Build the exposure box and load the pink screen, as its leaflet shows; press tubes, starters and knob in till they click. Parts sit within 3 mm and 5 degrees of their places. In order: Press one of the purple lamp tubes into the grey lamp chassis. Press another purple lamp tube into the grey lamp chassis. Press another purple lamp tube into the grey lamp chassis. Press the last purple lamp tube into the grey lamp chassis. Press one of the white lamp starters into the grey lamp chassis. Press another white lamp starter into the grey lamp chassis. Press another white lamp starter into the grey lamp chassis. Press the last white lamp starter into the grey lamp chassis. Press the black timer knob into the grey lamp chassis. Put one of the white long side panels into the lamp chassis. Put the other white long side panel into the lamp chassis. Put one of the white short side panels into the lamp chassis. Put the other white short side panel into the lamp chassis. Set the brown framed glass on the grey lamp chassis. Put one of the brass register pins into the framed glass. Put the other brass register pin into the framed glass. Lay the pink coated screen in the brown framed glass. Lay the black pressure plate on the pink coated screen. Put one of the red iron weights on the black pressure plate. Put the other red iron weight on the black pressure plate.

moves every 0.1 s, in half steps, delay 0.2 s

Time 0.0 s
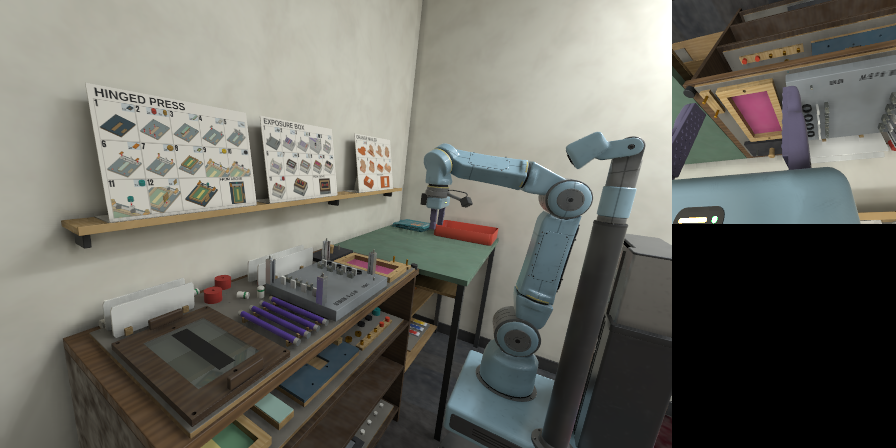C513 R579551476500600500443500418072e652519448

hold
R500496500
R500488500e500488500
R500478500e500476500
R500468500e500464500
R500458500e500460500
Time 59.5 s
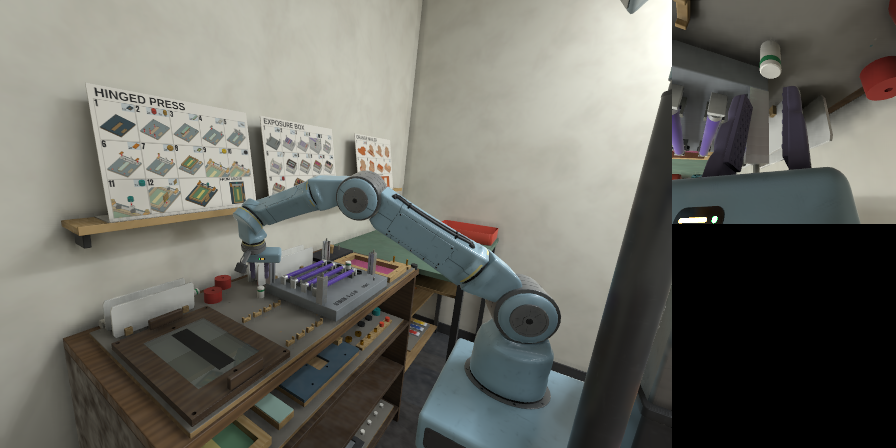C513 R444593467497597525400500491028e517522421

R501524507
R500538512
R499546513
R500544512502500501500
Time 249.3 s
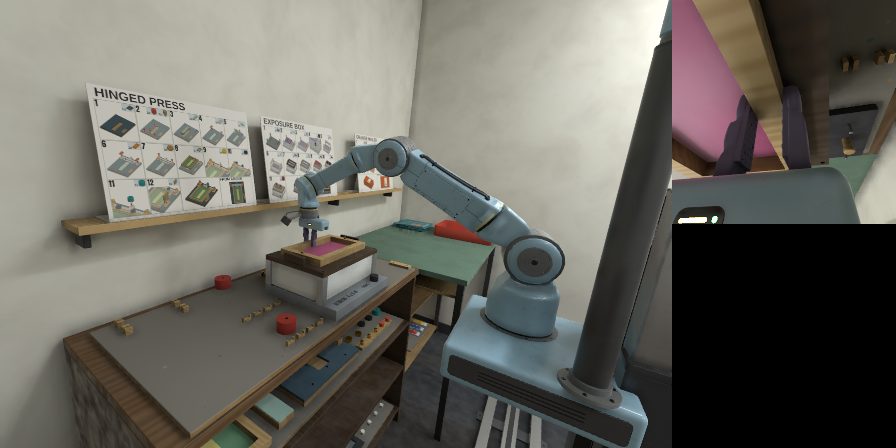C513 R480577505500600500418500558021e540499459

R500500500500500500508
hold
hold
hold
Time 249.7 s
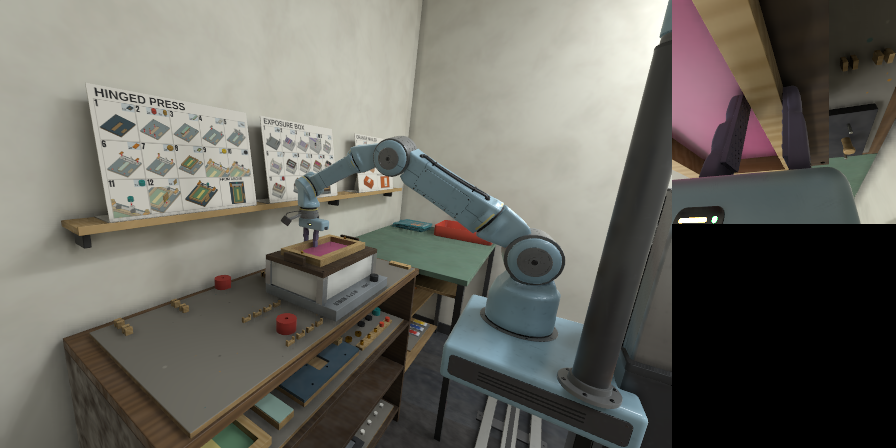C513 R480577506500600500418500558029e540499459

hold
R498496499
R496490500
R492476502500498500500
R489462508502496501500
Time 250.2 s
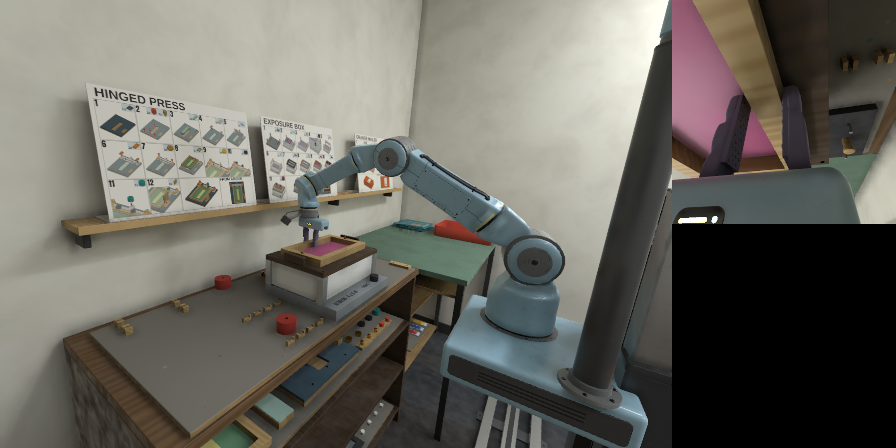C513 R479576505500600500418500558029e540499459

R494458527506488501500
R504464550510478503500
R515476579516468504500
R524488600520458504505
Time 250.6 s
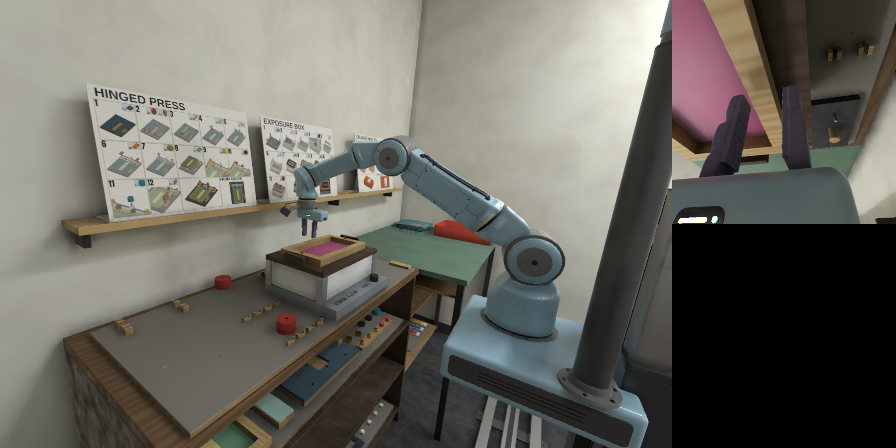C513 R479567514498600506412495547029e542498461

R529498608523454504500
R534506613526454503500
R537512610525456500500
R538520608526454498500
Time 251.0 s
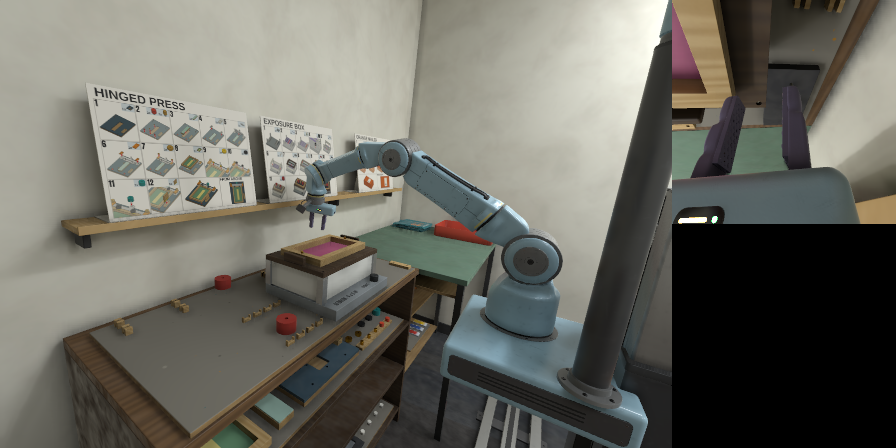C513 R484567534492598520402488517034e547500471

R542526606529454498500
R543528604528456495500
R539534602529460493500
R533544594526464494500
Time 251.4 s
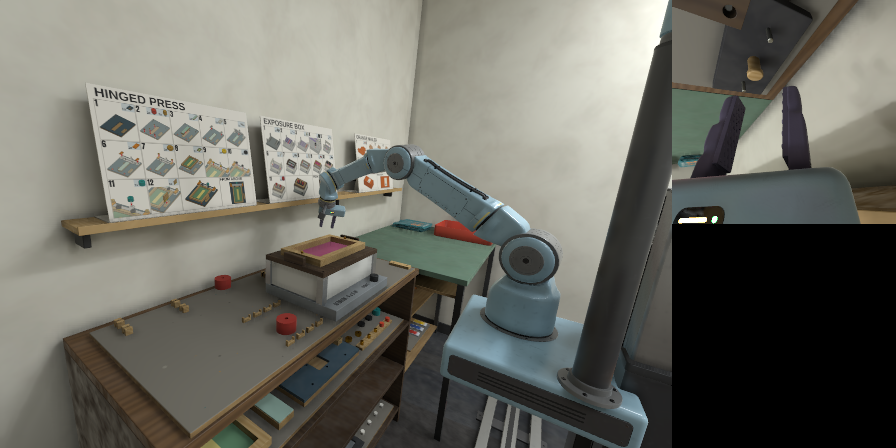C513 R493572558485592535402491480034e553504482

R524556573521470496500
R513560551514480496500
R503552524
R496534507
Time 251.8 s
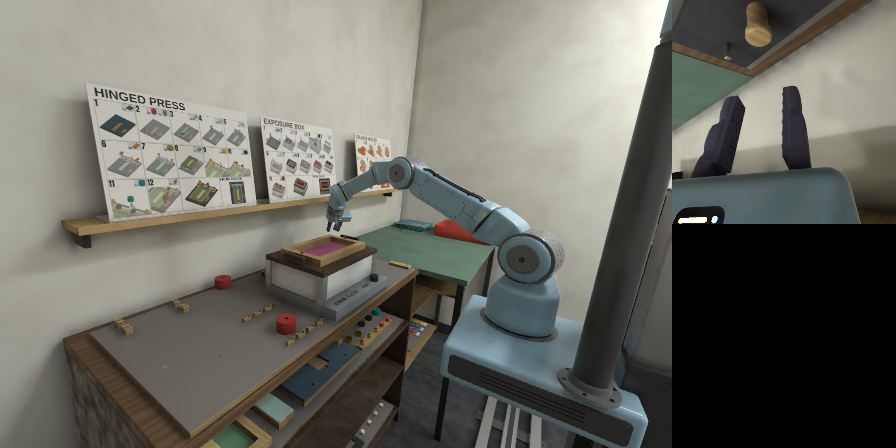C513 R498583575479587545409500458034e556513492

R497518498
R498510499
hold
hold
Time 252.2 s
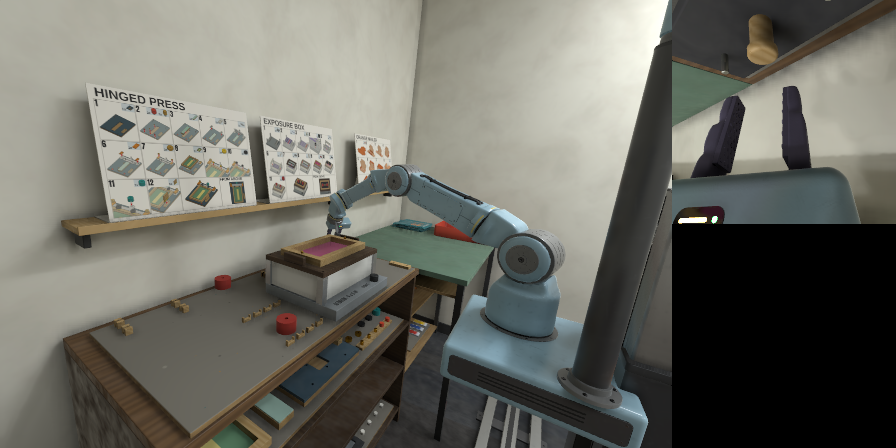C513 R498588576479587545409500458034e556517493

hold
R499512502
R497528505
R495542509
R496546511502500501500
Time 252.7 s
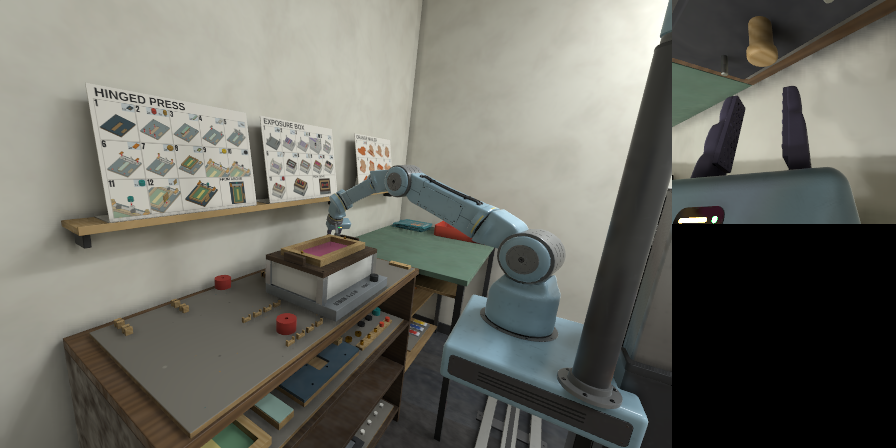C513 R497590576479587545409500458034e555519493

R498544512
R499536511
R501522507
R503510504
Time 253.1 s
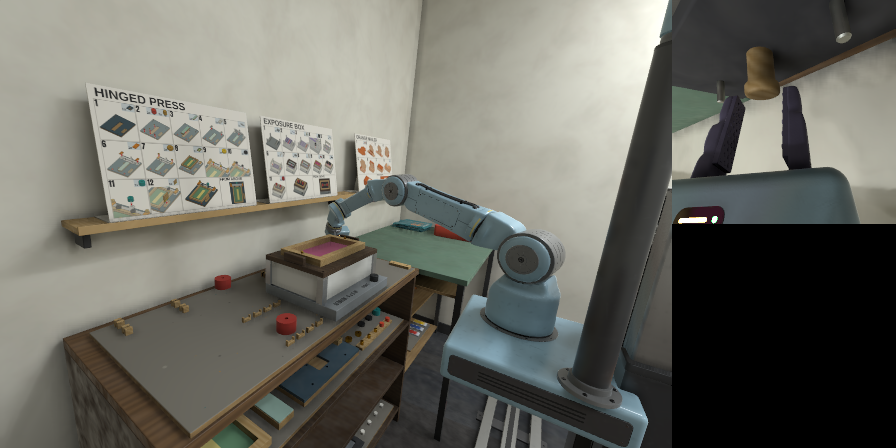C513 R497599579479586546409500458034e554527495

hold
hold
hold
R502500501500502500466
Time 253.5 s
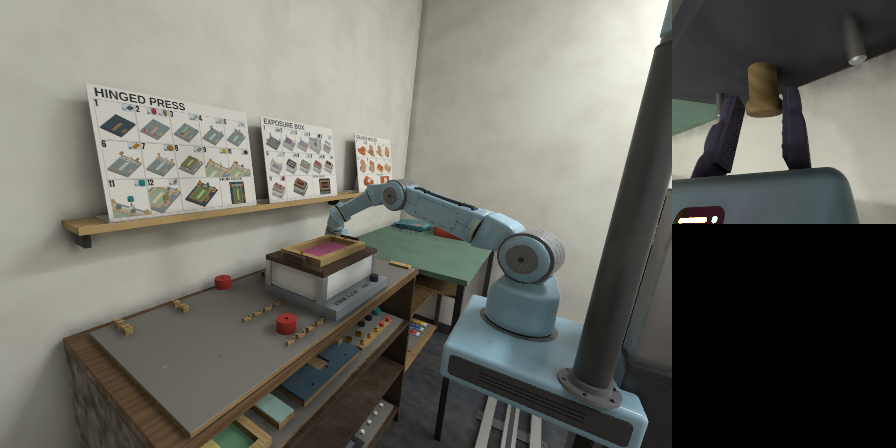C513 R497601579479586546409500458034e554528496

hold
hold
hold
hold
